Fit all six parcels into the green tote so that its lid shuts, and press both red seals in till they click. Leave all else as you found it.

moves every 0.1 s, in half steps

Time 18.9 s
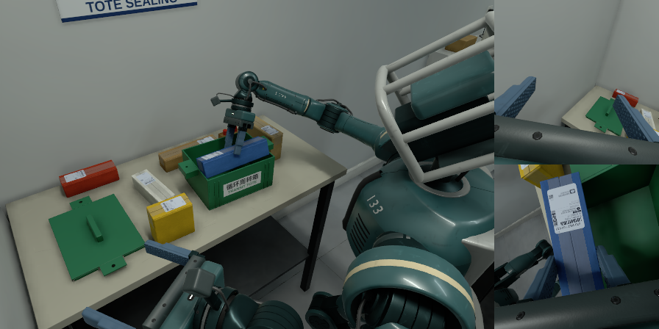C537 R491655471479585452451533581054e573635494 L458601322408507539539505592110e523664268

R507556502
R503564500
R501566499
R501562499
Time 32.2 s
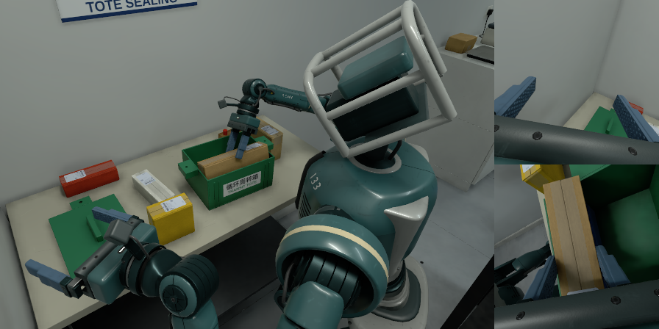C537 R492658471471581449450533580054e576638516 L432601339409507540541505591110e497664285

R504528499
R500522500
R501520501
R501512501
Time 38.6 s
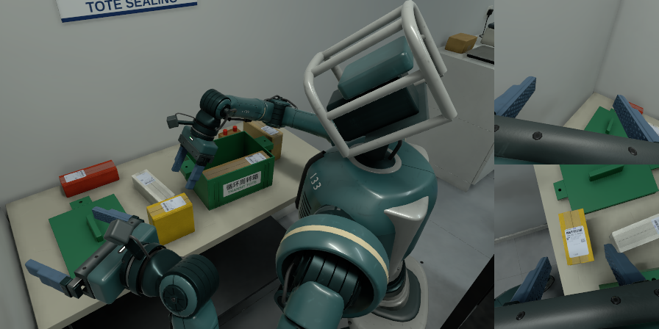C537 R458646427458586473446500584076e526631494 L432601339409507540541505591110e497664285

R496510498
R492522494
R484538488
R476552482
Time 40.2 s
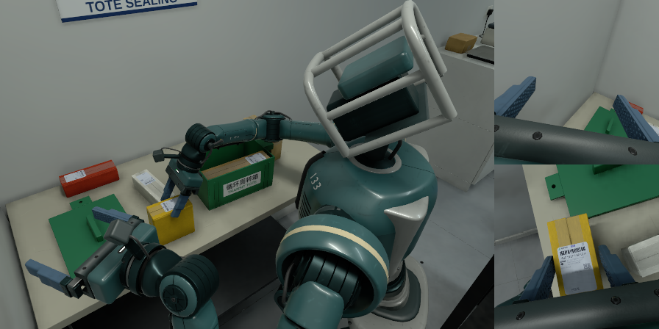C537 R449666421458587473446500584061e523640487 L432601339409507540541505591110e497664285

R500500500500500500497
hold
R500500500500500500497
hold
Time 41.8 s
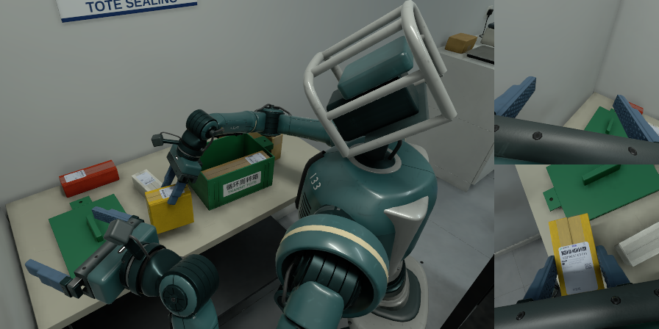C537 R449653422455586479460501592054e521635487 L432601339409507540541505591110e497664285

R513412523496548498500
R521420538496554498500
R527430551494556500500
R536440564496554501500
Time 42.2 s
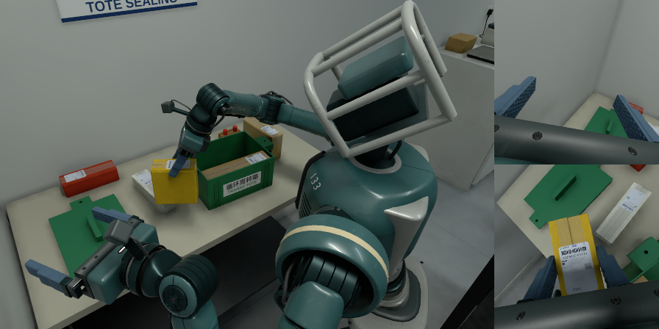C537 R454636431449586495500506600054e520624488 L432601339409506540541505591110e497664285

R543448572496554501500e532450539
R548452581496556501500e547428549
R552458582494554500500e558422550
R553466584493554501500e567426548
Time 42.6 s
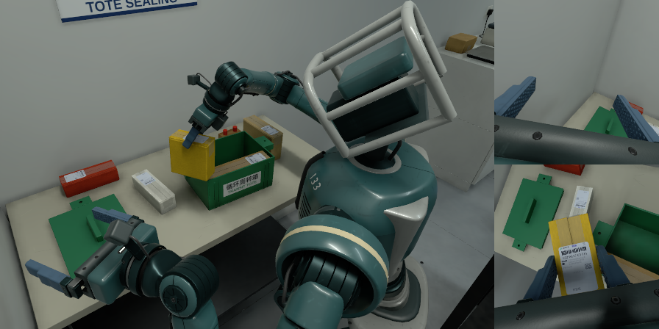C537 R465627449450586513540510591054e530611498 L432601339409506540541505591110e497664285

R553478584494556503500e570436542
R552492582497556503500e567452536
R552504579496554501500e566466532
R547514571496548501500e558476526
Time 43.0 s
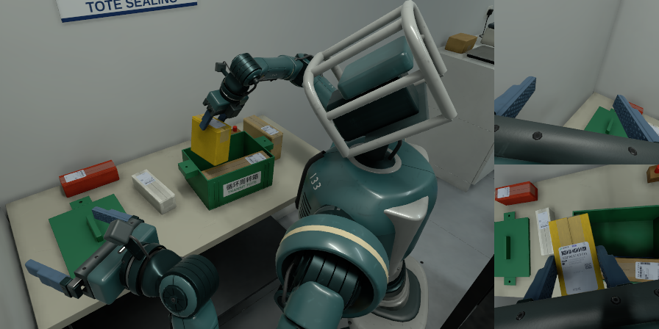C537 R477626467457586529573514567054e545600506 L432601339409506540541505591110e497664285

R539518559497540503500e547488520
R528516540499528501500e529502514
R516510524500516500500e515504508
R507504510
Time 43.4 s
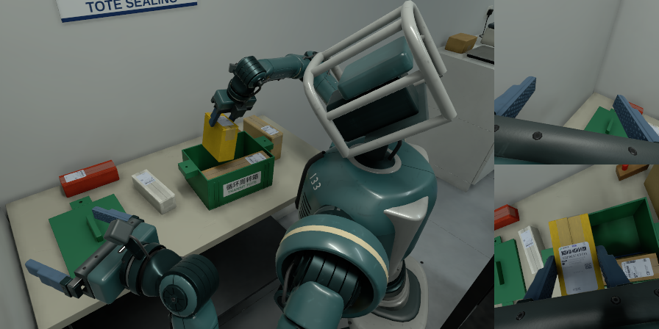C537 R482629475462586535584516552054e552599510 L432601339409507540541505591110e497664285

R503500503500502500500
hold
hold
R490500501
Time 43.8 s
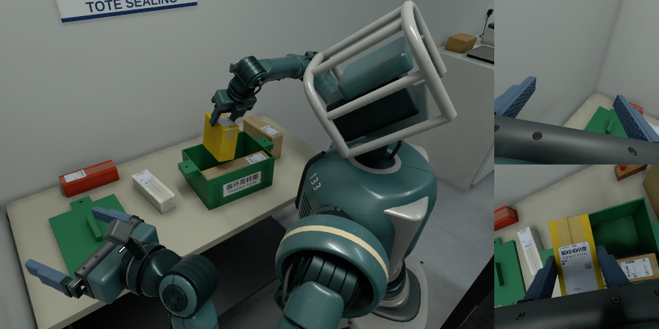C537 R482629475462586535584516552054e552599510 L432601339409507540541505591110e497664285

R476504503
R457506509
R443510511
R447516510501500501500
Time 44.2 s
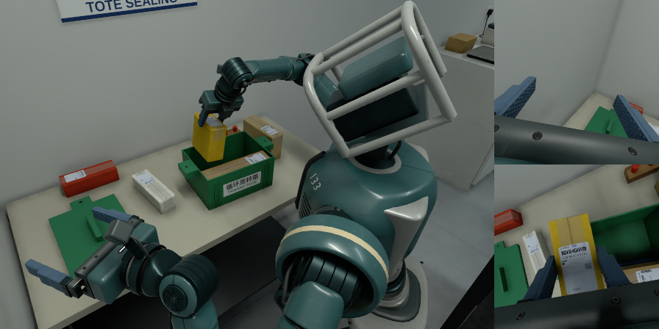C537 R472631477463586535584516552054e548600508 L432601339409507540541505591110e497664285

R463526506
R481538503
R492550500
R495564497
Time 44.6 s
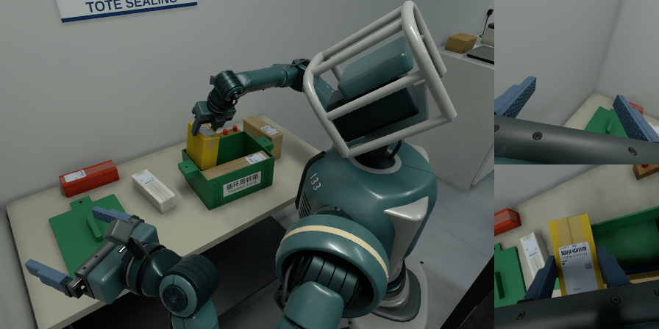C537 R468641478462585536584516552054e545604507 L432601339409507540541505591110e497664285

R492574497
R495578497e493530501
R499576499e497530503
R500562500e500522503
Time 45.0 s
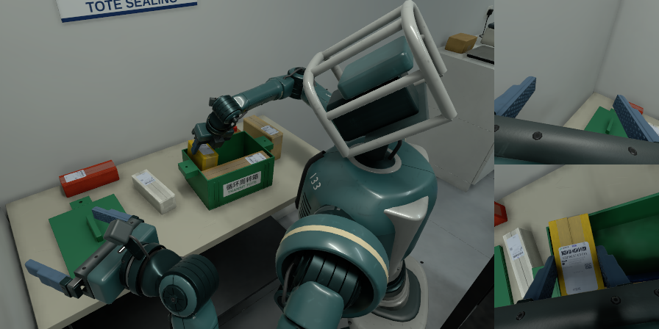C537 R467658477462585536584516552054e544611508 L432601339409507540541505591110e497664285

R501548499e499522501
R501528499e497516500
R500514500e501506501
hold
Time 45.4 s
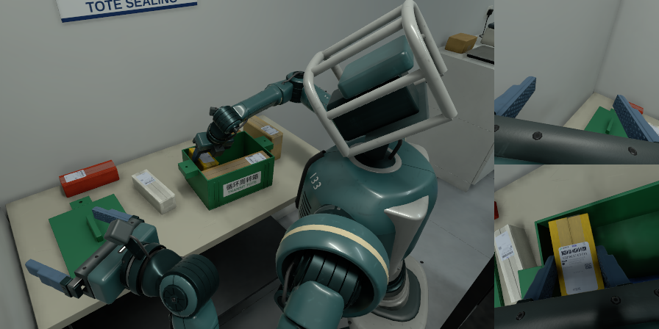C537 R467664477462585536584516552054e543615508 L432601339409506540541505591110e497664285

hold
hold
hold
R500500500500502500506
hold
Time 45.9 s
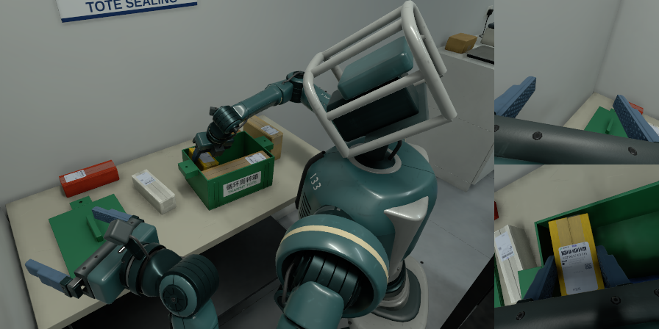C537 R467664477462585536584516552057e543614508 L432601339409507540541505591110e497664285

hold
hold
hold
R501496499
R503488500
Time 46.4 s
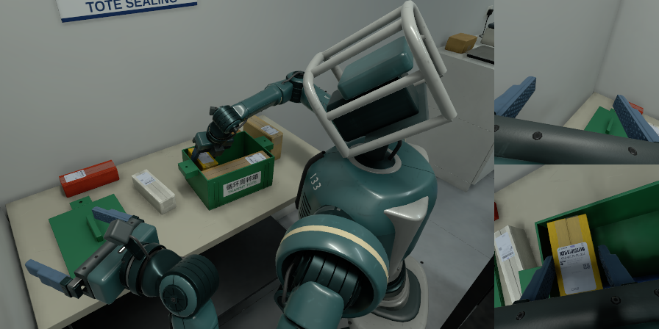C537 R467663477462585536584516551060e543614508 L432601339409507540541505591110e497664285

R501476501
R501470501
R501472501
R501478501
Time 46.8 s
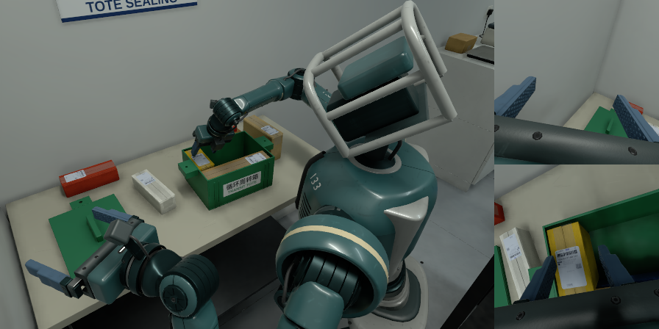C537 R467657477462585536584516551060e544612508 L432601339409507540541505591110e497664285

R500488500
hold
hold
hold
R491496492500498497516
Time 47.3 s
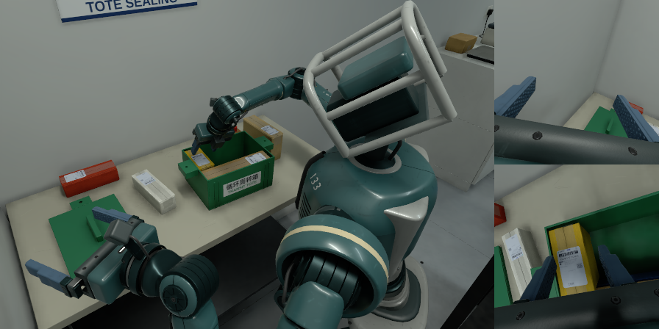C537 R467656477462585536584516551060e544611508 L432601339409507540541505591110e497664285

R477492483499494496500
R457486466499492493500
R439480455499490490500
R431482447498488489500
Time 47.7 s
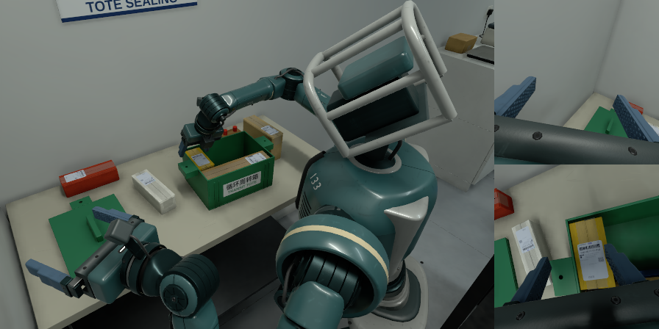C537 R458654471465588533582511556076e534610502 L432601339409507540541505591110e497664285

R427488445498486489500
R428500446499486487500
R429510445499488487500
R439518453498488489500
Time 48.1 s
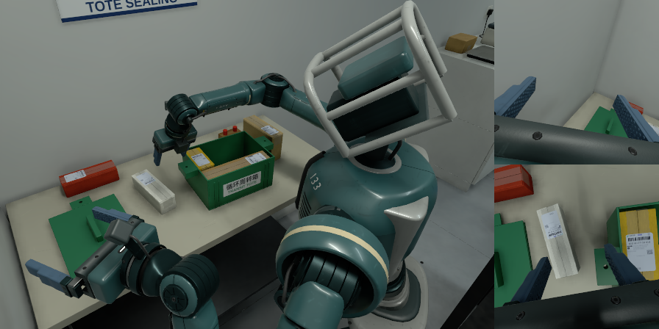C537 R442653459472591530577504563076e519609486 L432601339409507540541505591110e497664285

R451522463498490491500
R465520475500494494500
R481516485500496497500
R492508494
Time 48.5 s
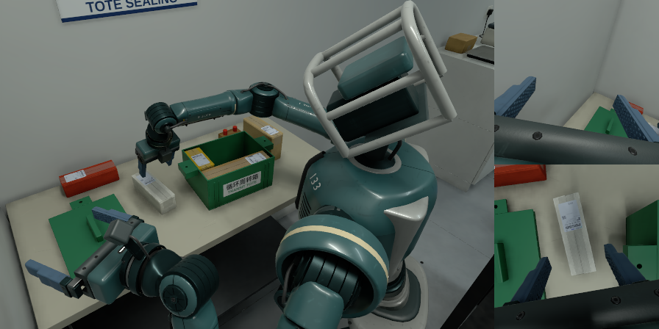C537 R434657453475593528574500567076e513611476 L432601339409507540541505591110e497664285

hold
hold
R500500500
R500502500
R497510503
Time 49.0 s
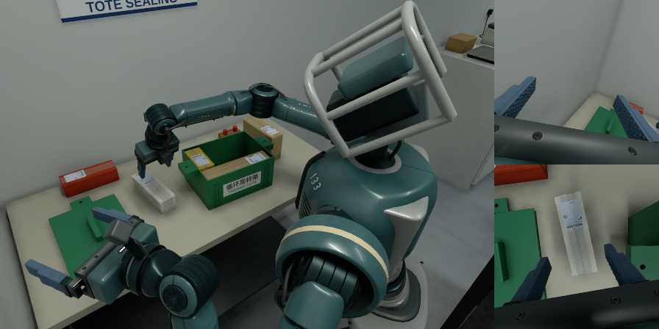C537 R434658453475593527574500568076e513611476 L432601339409507540541505591110e497664285

R494522508
R486540515501498501500
R482558519
R480566520
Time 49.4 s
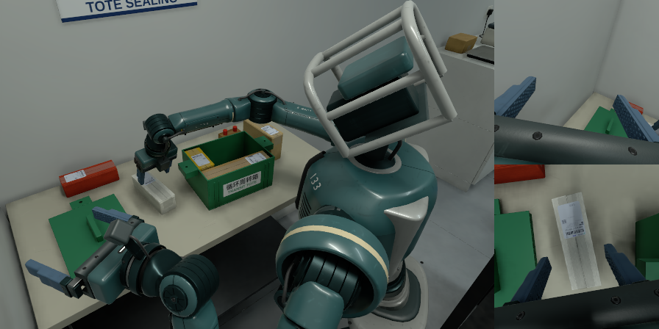C537 R431668456474593528573500568076e512616476 L432601339409507540541505591110e497664285

R480564520500500500497
R485554516
R488544511501500501497
R491530508
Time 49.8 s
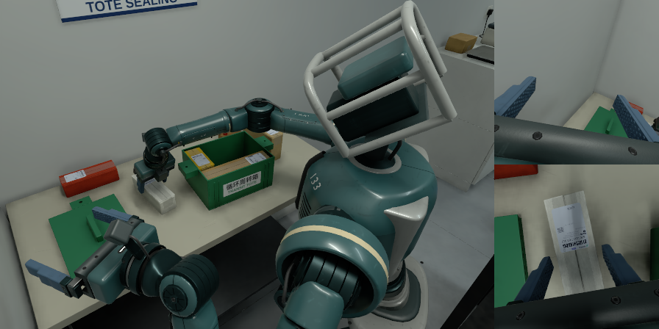C537 R428679459474592528573500568070e511622474 L432601339409507540541505591110e497664285

R495516507500500500497
R497506503
hold
hold
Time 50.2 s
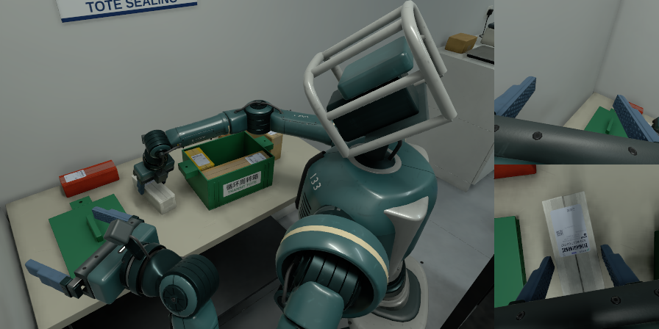C537 R427680460474592528573500568067e511623473 L432601339409507540541505591110e497664285

R500500500500500500497
hold
R500500500500500500497
hold
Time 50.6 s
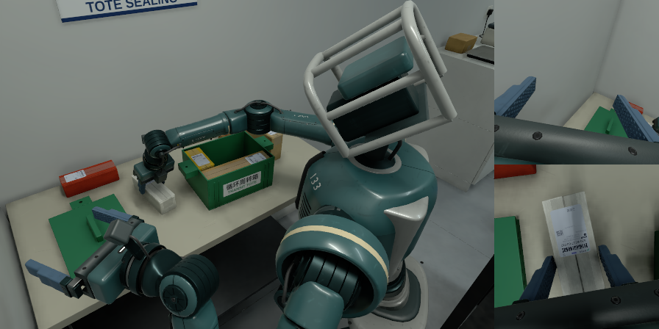C537 R427680460474592528573500568061e511623473 L432601339409507540541505591110e497664285

R501500499500500500497
hold
R501500501500500500497
hold
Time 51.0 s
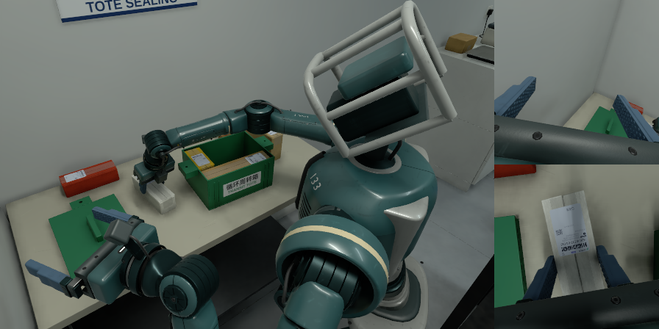C537 R427680460474592528573500568055e511623473 L432601339409507540541505591110e497664285

R499500501500500500497
hold
R500500500500500500497
hold
R500500500500500500497
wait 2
R500488500 L497506505497498494500
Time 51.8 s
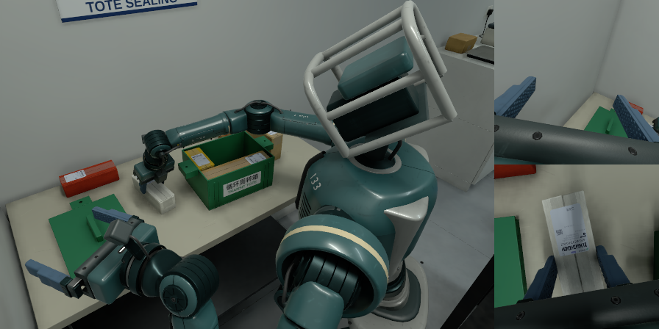C537 R427680460474592528573500568054e511623473 L432601339409507540541505591110e497664285

R500472500 L494516511495498486500
R500444500500498500500 L489528518493494474500
R500426500500496500500 L487538525489492464500
R500420500501490499500 L486540526489492461500
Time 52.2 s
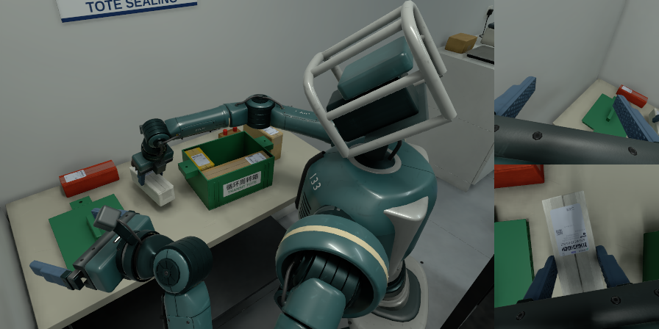C537 R427670460474592528572500569054e511618474 L430607343410526536538503593110e493652279

R499426499503486497500 L489538526489492464500e488390460
R499430499504482499500 L490536522491492465500e493382468
R501442499503482500500 L492528515493494471500e486422491
R501454501501482499500 L494522514494496478500e471474515
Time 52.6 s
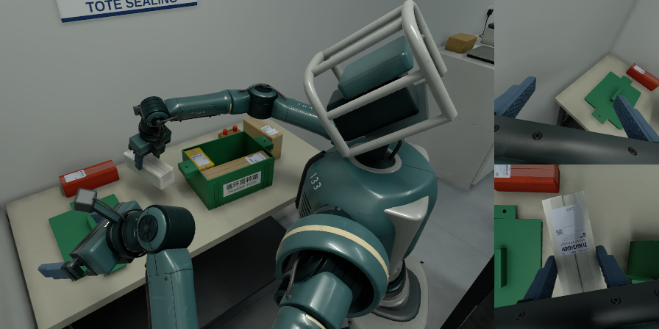C537 R427655460472592526563497578054e512610475 L427615347418550528532500595110e490631273

R500458500503480497500 L493522517493496480500e454500536
R500456500503480497500 L493522517493496480500
R507450502504476499500 L493526519493496474500
R521444508507464499500 L490536528491494463500e437506567
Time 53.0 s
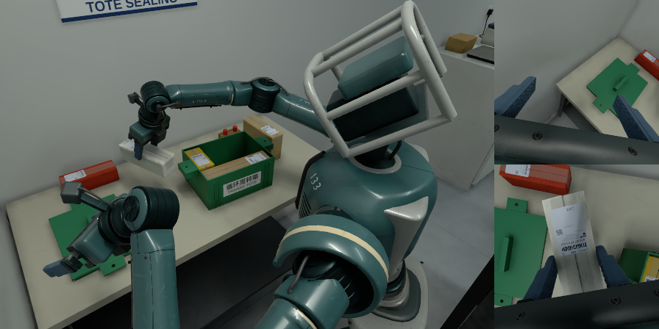C537 R428645460469592524549494587054e513606476 L426620351427564522528499596110e480632283

R536446516507456499500 L491540532487492458500e441486566
R552460526507454499500 L493534528488492462500e454478557
R569476529510452499500 L495528521490492471500e468482542
R582496534510452499500e577500587 L498518513493494480500e482484522
